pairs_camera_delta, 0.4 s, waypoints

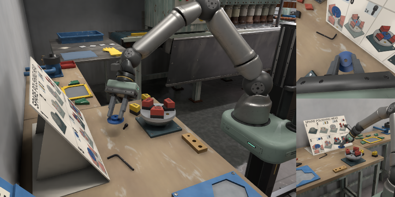R -115 57 824, -23 94 -27, -95 -14 29, 31. Base. Camera 471, 1 -91 -41

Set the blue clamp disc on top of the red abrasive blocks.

position x=+120 y=-73 z=+22 rotation rx=-0.3 ry=+7.6 rz=+3.4 grip=-10 | base forward=+0 left=+0 turn_left=+0.0
